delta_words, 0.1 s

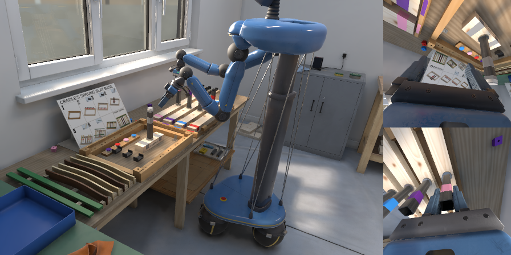R -45 610 2042, 0 100 0, -82 0 58, 30. L -131 588 1630, -58 82 3, -5 0 -100, 94. Base. Camera 790, 3 41 91, 100 -7 0

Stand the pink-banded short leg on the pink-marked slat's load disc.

R down 3 cw 29 close 30 L left 1 B500500500
